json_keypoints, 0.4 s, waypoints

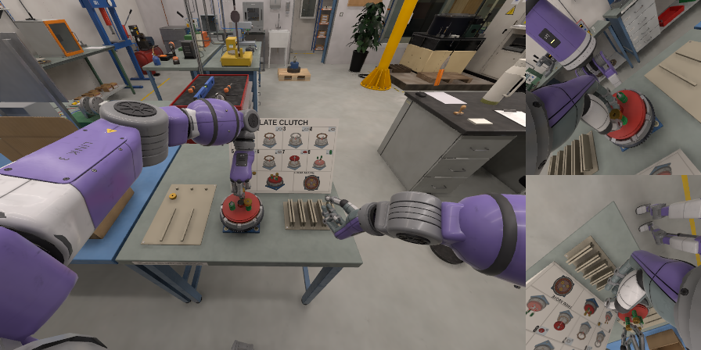R 411 -91 1021, 75 57 -33, -36 -6 -93, 14, tips 14 23 124, 24 50 125, 7 52 125, -10 43 56. L 444 184 984, 1 -2 -100, 99 15 0, 18, tips 16 -30 124, 24 -63 125, 6 -63 125, -10 -44 55. Base. Head 14 45. Camera 84 20 1437, 69 17 -70, 24 -97 0
{"right": {"points": [320.6, -160.0, 1059.7, 416.8, -90.2, 1036.1, 404.8, -92.2, 1004.9], "thumb": [13.5, 22.7, 123.8], "index": [24.2, 50.3, 125.3], "middle": [6.9, 52.2, 125.3], "ring": [-10.3, 42.9, 55.8]}, "left": {"points": [443.3, 186.5, 1103.6, 462.7, 187.2, 983.6, 425.2, 181.4, 983.5], "thumb": [15.8, -30.0, 124.2], "index": [24.0, -63.0, 125.1], "middle": [6.1, -62.9, 124.9], "ring": [-9.9, -43.7, 55.5]}, "base": [0.0, 0.0, 0.000], "head": [0.240, 0.779]}

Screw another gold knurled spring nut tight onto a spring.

{"right": {"points": [319.8, -159.8, 1059.9, 416.4, -90.3, 1036.6, 404.0, -92.4, 1004.6], "thumb": [13.4, 22.9, 123.9], "index": [24.2, 49.9, 126.5], "middle": [6.8, 52.4, 125.2], "ring": [-10.2, 41.6, 56.5]}, "left": {"points": [443.1, 184.6, 1103.9, 454.0, 180.5, 983.9, 431.4, 187.8, 983.9], "thumb": [15.8, -49.1, 118.0], "index": [21.9, -54.3, 122.9], "middle": [5.9, -55.2, 121.4], "ring": [-9.9, -42.8, 55.9]}, "base": [-0.3, -0.1, 0.000]}
